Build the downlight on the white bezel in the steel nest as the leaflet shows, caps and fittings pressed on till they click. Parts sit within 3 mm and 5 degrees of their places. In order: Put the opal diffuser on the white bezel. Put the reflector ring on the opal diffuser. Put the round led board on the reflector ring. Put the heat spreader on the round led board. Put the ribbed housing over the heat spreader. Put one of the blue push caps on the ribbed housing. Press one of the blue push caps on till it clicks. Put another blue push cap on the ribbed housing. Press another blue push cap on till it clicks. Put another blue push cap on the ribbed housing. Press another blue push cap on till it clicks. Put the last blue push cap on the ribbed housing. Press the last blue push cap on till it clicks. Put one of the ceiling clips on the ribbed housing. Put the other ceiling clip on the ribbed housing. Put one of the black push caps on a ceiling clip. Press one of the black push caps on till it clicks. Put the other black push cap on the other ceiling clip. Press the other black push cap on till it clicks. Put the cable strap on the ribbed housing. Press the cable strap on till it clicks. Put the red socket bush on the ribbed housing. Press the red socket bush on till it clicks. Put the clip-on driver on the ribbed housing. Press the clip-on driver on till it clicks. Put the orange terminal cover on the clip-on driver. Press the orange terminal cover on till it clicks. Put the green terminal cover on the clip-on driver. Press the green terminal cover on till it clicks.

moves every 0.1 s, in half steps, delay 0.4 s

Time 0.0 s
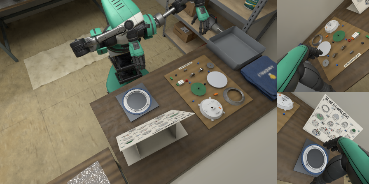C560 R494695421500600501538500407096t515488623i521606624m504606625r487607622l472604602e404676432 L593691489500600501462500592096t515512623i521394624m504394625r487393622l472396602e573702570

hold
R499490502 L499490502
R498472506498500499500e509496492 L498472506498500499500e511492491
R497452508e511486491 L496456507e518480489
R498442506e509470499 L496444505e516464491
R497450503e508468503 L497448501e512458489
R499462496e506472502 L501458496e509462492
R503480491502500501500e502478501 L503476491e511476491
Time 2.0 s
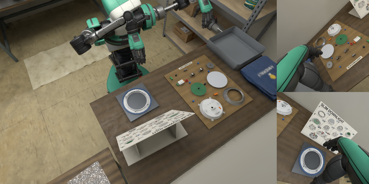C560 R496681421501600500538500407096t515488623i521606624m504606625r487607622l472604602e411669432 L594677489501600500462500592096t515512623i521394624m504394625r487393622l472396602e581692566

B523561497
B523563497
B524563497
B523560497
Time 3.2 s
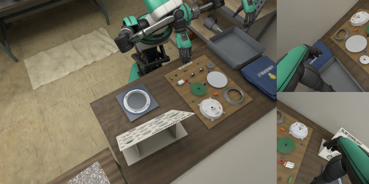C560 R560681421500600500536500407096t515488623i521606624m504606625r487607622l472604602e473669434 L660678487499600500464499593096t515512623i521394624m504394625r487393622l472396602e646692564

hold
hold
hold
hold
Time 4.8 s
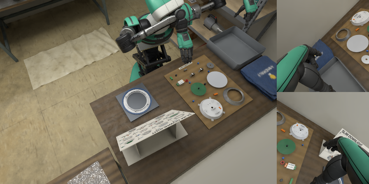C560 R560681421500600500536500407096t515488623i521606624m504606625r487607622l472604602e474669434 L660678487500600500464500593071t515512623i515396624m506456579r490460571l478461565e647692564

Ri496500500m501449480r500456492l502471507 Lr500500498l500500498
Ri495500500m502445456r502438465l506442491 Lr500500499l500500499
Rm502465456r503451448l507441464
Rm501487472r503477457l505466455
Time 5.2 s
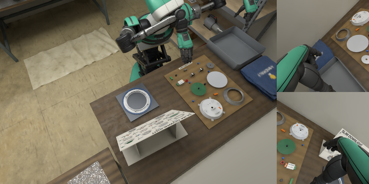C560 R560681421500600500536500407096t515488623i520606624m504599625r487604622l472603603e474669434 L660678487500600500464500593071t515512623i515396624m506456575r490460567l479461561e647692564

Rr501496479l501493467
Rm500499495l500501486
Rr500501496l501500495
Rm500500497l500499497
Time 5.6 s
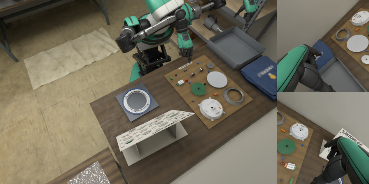C560 R560681421500600500536500407072t515488623i515605624m506545579r490540575l479538575e474669434 L660678487500600500464500593071t515512623i515396624m506456575r490460566l479461560e647692564

Rr500500498
Rr500500499l500500499
hold
hold
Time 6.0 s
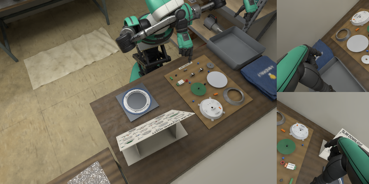C560 R560681421500600500536500407072t515488623i515605624m506544575r490540567l479539560e474669434 L660678487500600500464500593071t515512623i515396624m506456575r490460566l479461560e647692564

hold
R508510501501500498500t500505502i500489502e499494504 L499510491t500495501i500505501e499500504
R519520500t500511502i500483502e498490506 L499522483499500502500t500489501i500511501e494496511
R530534498501500496500t500511501i500484501e506498500 L499536472498500506500t500488501i500512500e493498514
R540546499502500494500t500512500i500489500 L500546462496500507500t500487500i500507499e492498516
R556562498503500492500t500510500i500489500 L498562449496500507500t500487500i500508499
R565572497503500492500t500511500i500489500 L499576441498500506500t500487500i500511500
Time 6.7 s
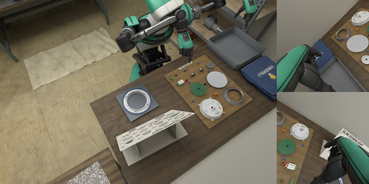C560 R562683421501600501535500406062t515492624i515596626m506544574r490540566l479539559e473668434 L660680485500600501464499593063t515507624i515402626m506456575r490460566l479461560e646692565

R571578497503500492500t500512500i500496500 L499580436498500506500t500487500i500513500
R570578499503500492500t500510500i500496500 L499582434496500507500t500494500i500505500m500500499
R570578499503500492500t500502500i500494500r500500499 L499582434496500507500t501481498i501517498m500500497r500499498l500500498
R570578499500500494500t501513498i502480496m500500498r500500497l500500498 L499580434496500507500t500499500i500502500m500501500r500499500l501500500
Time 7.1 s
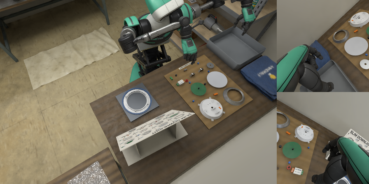C560 R572695421505600502535500407041t515506625i515580626m506544574r490540566l479539559e479672432 L660692476495600499464499593041t515491624i515415625m506456575r490460566l479461560e645692567

R571578497500500494500t500501500i500499500m501500500r499500500l500500501 L497580434496500505500t500494499i500509499m500501500l500500499
R571578497501500492500t499502500i499505500m500500501r500500501l500500501 L499582434496500505500t499507501i499494501m500500502r500500501l500500501
R569578496503500492500 L499582436496500505500
R568578498503500492500t500499500 L499580436496500507500
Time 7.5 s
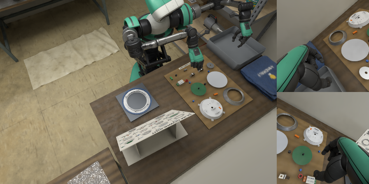C560 R587711420509599504536501407027t515516625i516571625m506544574r490540566l479539559e489678431 L660709462490599497464499593018t516476624i516430625m506456573r490459565l479461559e647695563

R568578498501500492500 L497580435496500505500
R566578497501500492500e553552512 L499580436496500505500
R560574497503502492500 L498578444496500505500
R549570498503502492500 L501572454496500505500
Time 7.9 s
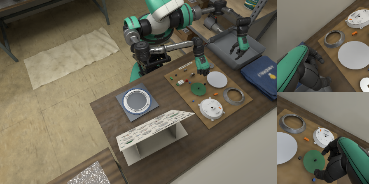C560 R602728420514599506536501407027t515518624i515576625m506544575r490540566l479539560e500686432 L659726449486599495465499593027t515482625i515424626m506456574r490459566l479461559e650702555

R532560498501500492500 L500560470496500505500
R520548498501500492500 L500546481496500505500
R507530498 L501530492496500505500
R502516501501500496500 L499516497
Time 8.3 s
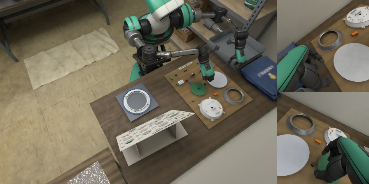C560 R614743420518598508535501406028t515517624i515576625m506544575r490540566l479539560e510696434 L659742438482598494465500594028t515483625i515424626m506456575r490459566l479461560e652711546

R498504499 L499506502499498502500
R498502499501500498500
hold
hold
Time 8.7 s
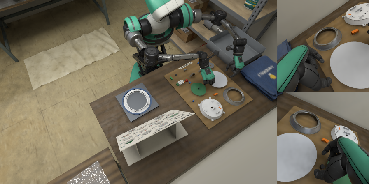C560 R617751420522597509535500406028t515517624i515576625m506544575r490540566l479539560e512700435 L659749435478597492465500594028t515483625i515424626m506456575r490459566l479461560e651714545

R500506500 L500508500
R499514502 L498516499
R499522502 L497526501
R499524502e498524499 L496526501
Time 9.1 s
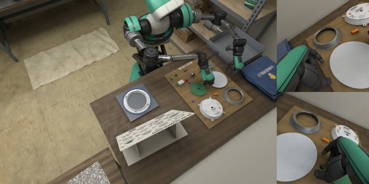C560 R617751419523597509535500407028t515517624i515576625m506544575r490540566l479539560e511700434 L659750435478597492464500593028t515483625i515424626m506456575r490459566l479461560e651714545

R501520503e500530500 L496524499
R503516503e504526501 L494518498
R507508504 L492512497e501498498
R507504504 L492506497
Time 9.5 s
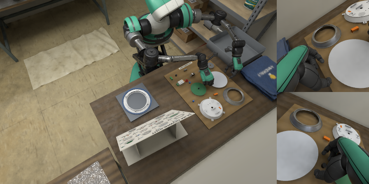C560 R617755420522597509536500407028t515517624i515576625m506544575r490540566l479539560e511703434 L658754435478597492464500593028t515483625i515424626m506456575r490459566l479461560e651714546

L494500498500498500500
hold
R500500500
hold
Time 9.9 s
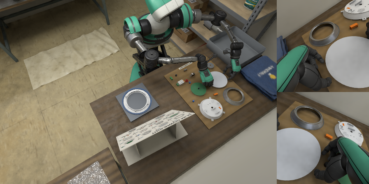C560 R618757420522597509535500406028t515517624i515576625m506544575r490540566l479539560e512706435 L657757434478597492464500593028t515483625i515424626m506456575r490459566l479461560e651715546

hold
R504500501 L496498499
R509500503 L491498497
R513500505 L489500496
R511498504 L489498496
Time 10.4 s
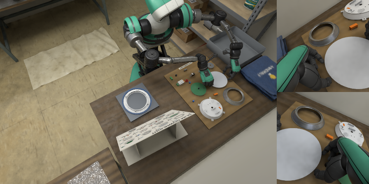C560 R618757420522597509535500407028t515517624i515576625m506544575r490540566l479539560e512706435 L657757434478597492464500593028t515483625i515424626m506456575r490459566l479461560e651715545

R507492504 L492492497500502500500
R504482506499502497500 L492482497t502499500
R502470507499504497500 L492470497500504500500t503499500
R496460507t504501500i502499500 L489460496499506502500t504499500
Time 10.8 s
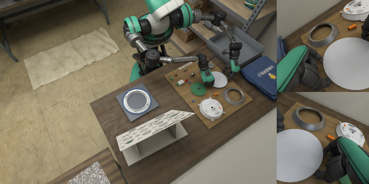C560 R620757421522597509535501406029t513517624i514577625m506544575r490540566l479539560e514706436 L655757434478597492463500593029t513483625i515423626m506456575r490459566l479461560e651715545

R483456507500504500500 L476456496499506502500
R466456507500504500500t505502500 L459458497500506500500t505499500i501502500
R444468508500504500500 L438468496500506500500t506498500i502502500
R428482507500504500500t503508500i500493500m500500499r500500499l500500499 L419484496
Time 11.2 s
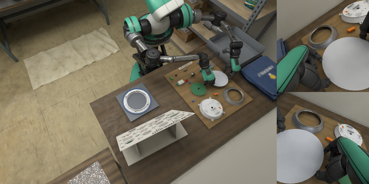C560 R620752421523597508533500406029t512516624i514577625m506544575r490540566l479539560e514704436 L655752433478597492466500594029t512483624i514423626m506456575r490459566l479461560e651715544

R417494508502504501500t503513498i501488498m500500497r500500497l501500497 L408494496499504502500i502502500
R415498507502504501500t504518497i502483497 L406498497500506500500t507498500i501503500
R420498506502504501500t504512498i502488498m500500497r500500497 L411498499502506501500
R426500506502504501500t503502500i501496500m500500497r500500497l501500497 L418498498502506501500
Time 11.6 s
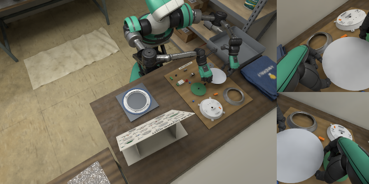C560 R609746422523597506530499405029t512517624i515577625m506544574r490540566l479539560e505700431 L644746433478597493468500595029t513483624i515423626m506456575r490459566l479461560e651715543

R436500508t502496501i500501501m500500497 L429498497499506502500
R447500507500504500500t502495501i500502501m500500497r500500497 L440500496499506502500t505497500
R459498507t502496501i500503501m500500497l500501499 L453500496499506502500e499506483
R470500507499504502500t502496501i500503500m500500499r499501499 L461498497500506500500
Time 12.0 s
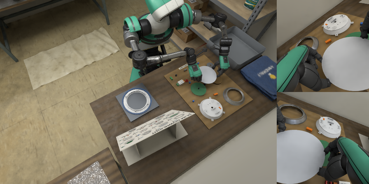C560 R592746423524597506527500404013t513528622i515568624m506544570r490540563l479539556e489699427 L628746432478597494472500596029t515484624i515423626m506456575r490459566l479461560e651717540

R481500506m500500501r499501500l499501501 L472498497t504497500i501502499
R490498505t502497500m500500503r500501501 L482500498
R497498503502502501500t502498500i501501500r500500502l500500502 L488500498499502502500
Rm500500503r500500502l501499502 Lt503497500
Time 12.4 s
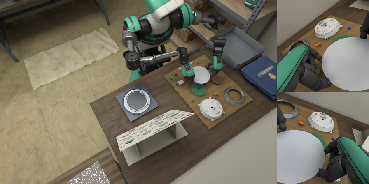C560 R583746423524597506524500403020t513523624i515573625m506544567r490540560l479540554e481700425 L618745432477597494475500597029t516483624i515424626m506456575r490459566l479461560e651719536

Rt502499501r500500502 L496500501500502500500t500497499i500501500
Rm500500502r500500502 L496500501t499494499i500505500m500500499r500500499l500500499
Rl500500501 Lt499490499i501509500m500500497r500500497l501500497 B500500499
R501498503t502499500m500500501 Lt500490499i502511499 B502496493
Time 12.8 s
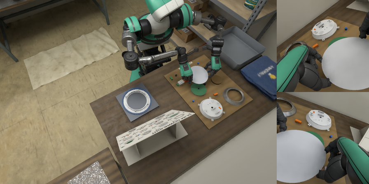C560 R581746424524597506522500402025t513520624i514575625m506543570r490541562l479540556e480699425 L616745431477597494476500597028t517483624i515424625m506456575r490459566l479461560e651719535

Rr500500501l500500501 Lt500494499i501508499m500500497r500500497 B504487480
Rt502505500i501496501m500500501 Lt501500500i501503500m500500497r500500497l501500498 B506477465
Lt501503500i500499500m500500497l500500498 B508468451
Lt501504501i500498501m500500497r500500497 B510460439
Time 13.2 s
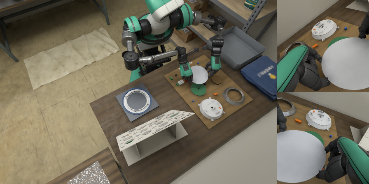C560 R580746423524597506521500402026t513518625i514575625m506543572r490540564l479539558e479699425 L616746431477597495477500597019t515476624i515428625m506456572r490460564l479461557e650719534

Lt501503501i500498500r500499499l500499499 B510455431
Lt501503501m500500501r500499500l500499500 B511451425
Li501499500r500500502l500500501 B511450423
Lt502502500i501499500m500500503l500500502 B511450424
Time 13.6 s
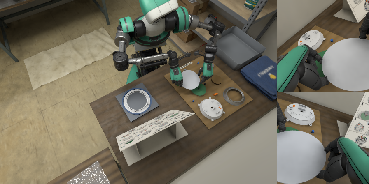C560 R554746409524597503509500400024t513520625i515575626m506543572r490540564l479539558e454699425 L590746412476597498490500599020t514477623i515428625m506456568r490460561l479461555e638719510

Rt502497500i501501500 Lr500500502 B510453428
Li501499500m500500502l500500502 B510458436
Lt501501500r500500502 B509466446
R508498503499498502500 Lm500500501 B507474459
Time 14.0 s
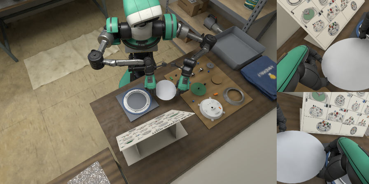C560 R508746394525597497487501401023t513521625i515575626m506543572r490540565l479539558e414699431 L543746389477597503511499599024t514480624i514426625m506456569r490459562l479460556e612719475

Lm500500501 B504484474
R508498503 Ll501500501 B502493489
Lm500500501
hold
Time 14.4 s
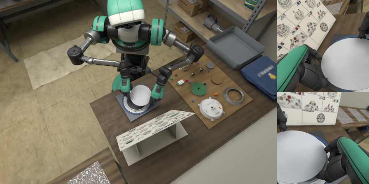C560 R472746390524597494472501404027t514518625i515576626m506543573r490540565l479539558e385699441 L506746379478597507527499596026t514481624i515424625m506456571r490459564l478460557e588719453

hold
hold
hold
hold
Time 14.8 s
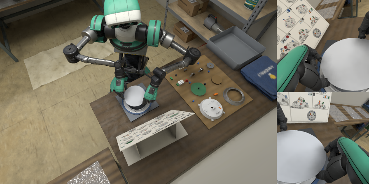C560 R468746390523597493470500405027t514518625i515576626m506543573r490540565l479539558e382699442 L502746378478597507529500596026t514481624i515424625m506457572r490459564l479460558e584719450

R504500501
R506504500 L502504501
R511510499 L504510499
R511518499 L506520500
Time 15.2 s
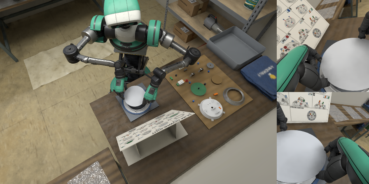C560 R468746390523597493470500405027t514518625i515576626m506543573r490540565l479539558e382699442 L502746378478597507529500596026t514481624i515424625m506457572r490459564l479460558e584719450

R511524499 L506526500
R508526501 L504528501r500500501
R506522500 L501524503
R504516501 L497518503
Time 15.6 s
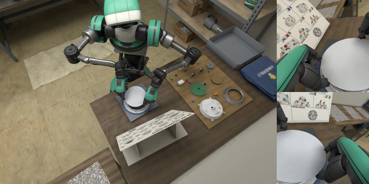C560 R469748389523597493470500405027t514518625i515576626m506543573r490540565l479539558e383700441 L503748378478597507529500596026t514481624i515424625m506457572r490459564l479460558e585719451

R502508501 L497510501
hold
R502500501
hold
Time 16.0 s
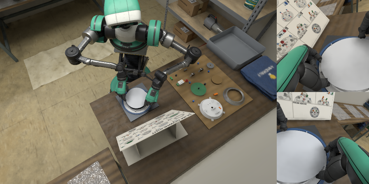C560 R470753389523597493470500405027t514518625i515576626m506543573r490540565l479539558e384702441 L504753378478597507529500596026t514481624i515424625m506457572r491459565l479460558e586720453

hold
L496500501
hold
R500500500 L500500500
L506498500
L509498499
L508500496
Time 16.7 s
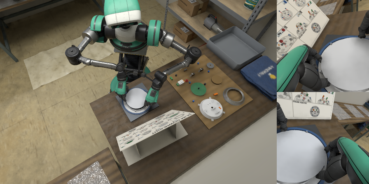C560 R470753389523597493470500405027t514518625i515576626m506543573r490540565l479539558e384703441 L504753378478597507529500596026t514482624i515424625m506457572r491459565l479460558e586720453

L508500496
L507500498
L509498499t500501500i500499500m500500502r500500501l500501501
L509498499
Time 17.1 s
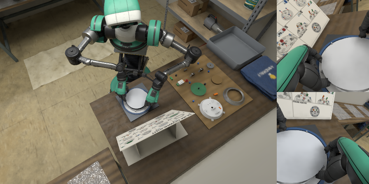C560 R470753389523597493471500404027t515518625i515576626m506543573r490540565l479539558e384703441 L505753378478597507529500596026t515482624i515424625m506457572r491459565l479460558e586719454

R499500502
R497500503
R495500502 L500500500
hold
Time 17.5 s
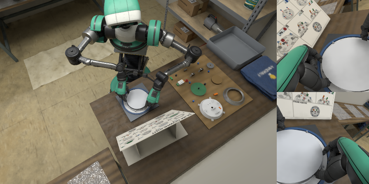C560 R470753389523597493471500404027t515518625i516576626m506543573r490540565l479539558e384703441 L507753377478597507529500596027t515482624i515424625m506457573r491459566l479461559e587719454

R497500501t500499500m500500502r500500502l500500502
R497500501
R496498501r500500501
R496498501
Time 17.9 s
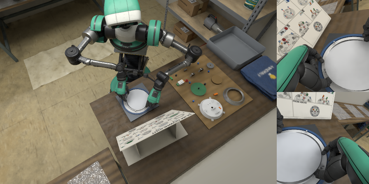C560 R470753390523597493471500404027t515518625i516576626m506543573r490540565l479539558e383703441 L507753377478597507529500596027t515482624i515424625m506457574r491459566l479461559e587719454

R496498501
R497500501
R497500501
hold
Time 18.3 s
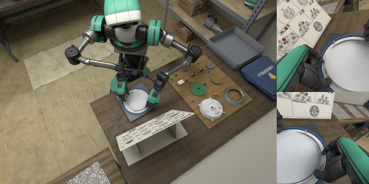C560 R469753390523597493471500404028t515517625i516576626m506543574r490540566l478539560e382703442 L507753377478597507529500596027t515482624i515424625m506457574r491459566l479461559e587719454

hold
hold
hold
hold
R499498502 L498498499
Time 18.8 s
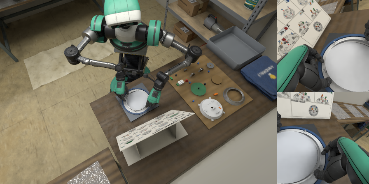C560 R468753390523597493471500404028t515517625i516576626m506543574r490540566l478539560e382703442 L507753377478597507529500596027t515482624i515424625m506457574r491459566l479461559e587719454

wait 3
L504494501
L506488500
L497488501
L488494504
L488504504
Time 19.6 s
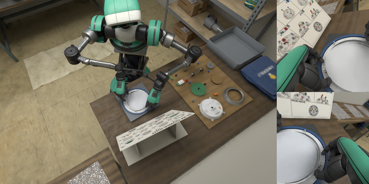C560 R468753390523597493471500404028t515517625i516576626m506543574r490540566l478539560e382703442 L507753377478597507529500596028t515483624i515424625m506457574r491459566l479461559e587719454

L495508502
L500510500
L500508500
L497506501
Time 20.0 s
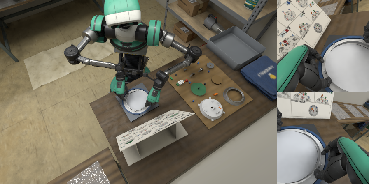C560 R468753390523597493471500404028t515517625i516576626m506543574r490540566l478539560e382702442 L506752377478597507529500596028t515483624i515424625m506457574r491459566l479461559e587719454

L494502504
L494502504
L495502502
hold
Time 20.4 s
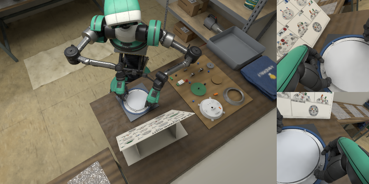C560 R468753390523597493471500404028t515517625i516576626m506543574r490540566l478539560e382702442 L506753377478597507529500596028t515483624i515424625m506457574r491459566l479461559e587719454

hold
L503498499
L510496497
L515494494
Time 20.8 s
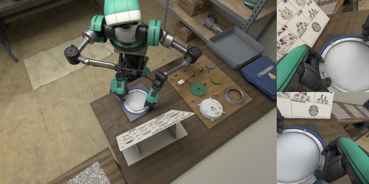C560 R468753390523597493471500404028t515517625i516576626m506543574r490540566l478539560e382703442 L505754378478597507529500596028t514483624i515424625m506457574r491459566l479461559e586720453

L516496495
L510498497
hold
L500498500
hold
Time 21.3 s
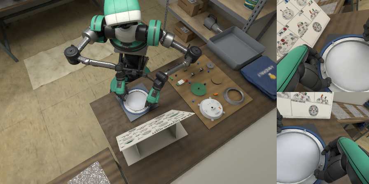C560 R468753390523597493471500404028t515517625i516576626m506543574r490540566l478539560e382703442 L507753377478597507529500596028t515483624i515424625m506457574r491459566l479461559e587719454

R500496500t500498500i500502500 Lt501503500i500497500
R500486500t500493500i500508500 L500496500t501509500i500491500
R497470501t500487500i499513500 L500492500499500497500t500514500i500486500
R494452504t500484500i499516500 L497488501t500517500i500483500
R485436507 L497488501499500497500t500516500i500485500
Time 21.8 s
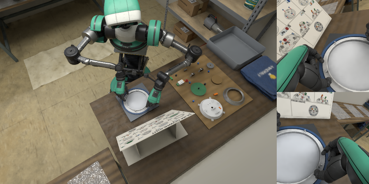C560 R468753390523597493471500404028t515517625i516576626m506543574r490540566l478539560e382702442 L508753377478597507529500596028t515483624i515423625m506457574r491459566l479461559e587719455

R463428517i500506499 L499490502499500497500t500510500
R438428525501500503500 L499490502499500496500
R420440536501498504500 L497486501499500496500
R410454541502496507500 L497482501499500496500
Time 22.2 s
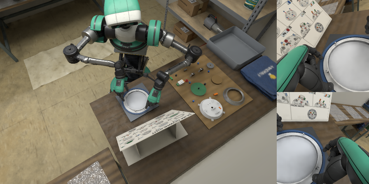C560 R467744391523597493471500404052t515501625i515593626m506543574r490540566l478539560e380699443 L508751377479598506529500596056t515501624i515404625m506457574r491459566l479461559e587719454

R403466543502496507500 L498480499498500495500
R402472545502496507500 L497480501498500493500
R400476544502496505500 L497478501498500493500
R400476544504496506500 L497478501498500493500
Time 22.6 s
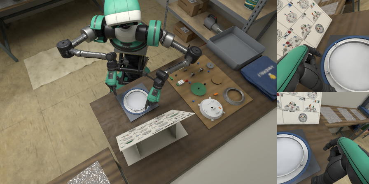C560 R452732397521598493472499404055t515499625i515594625m506543574r490540566l478539560e368694452 L508748377482598506529500596062t515506624i515400625m506457574r491459566l479461559e586719453

R400476546504496508500 L497478501498500493500
R402476547504496508500 L497478501498500493500
R400478546504498508500 L499480502498500495500
R400476544502498507500 L500480500498500495500
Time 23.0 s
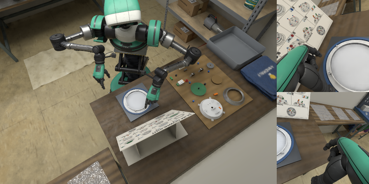C560 R432726406517598495474499403055t515499625i515594625m506543574r490540566l478539560e353694470 L507744377486599504529500596062t515506624i515400625m506457574r491459566l479461559e585719450

R400476544502496507500 L500482500498500493500
R402476545502496507500 L497482501498500493500
R402476545504496506500 L497484501498500493500
R402476545504496506500 L497484501498500493500
